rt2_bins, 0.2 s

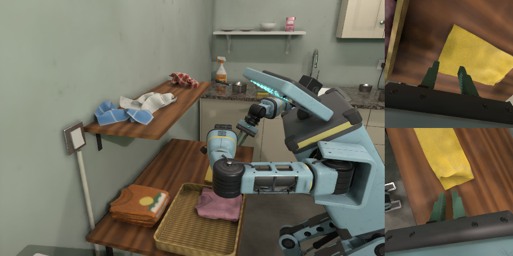R 420 -262 878, 42 48 -77, 91 -17 38, 14. L 464 12 865, 2 -20 -98, 23 -95 20, 40. Base. Camera 321 1062 1491, 24 -90 -37, -97 -26 -1

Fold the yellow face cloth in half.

0 128 128 128 128 128 128 222 133 128 128 139 128 110 162 128 128 128
